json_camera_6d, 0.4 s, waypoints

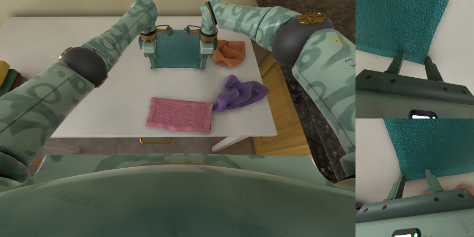R 116 -273 634, 0 36 93, 1 -93 36, 50. L -113 -277 638, 0 38 93, 0 93 -38, 50. Base. Head 0 69. Camera 1291, 0 -36 -93
{"right": {"position": [0.116, -0.273, 0.634], "rotation": [-1.000, -0.004, 0.004, 0.006, -0.933, 0.360], "gripper": 0.050}, "left": {"position": [-0.113, -0.277, 0.638], "rotation": [1.000, 0.001, -0.002, -0.001, 0.927, -0.375], "gripper": 0.050}, "base": [0.000, 0.000, 0.000], "head": [0.002, 1.200]}

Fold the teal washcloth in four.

{"right": {"position": [0.116, -0.270, 0.640], "rotation": [-1.000, -0.004, 0.004, 0.006, -0.933, 0.360], "gripper": 0.050}, "left": {"position": [-0.113, -0.275, 0.641], "rotation": [1.000, 0.001, -0.002, -0.002, 0.926, -0.377], "gripper": 0.050}, "base": [0.000, 0.000, 0.000], "head": [0.001, 1.200]}
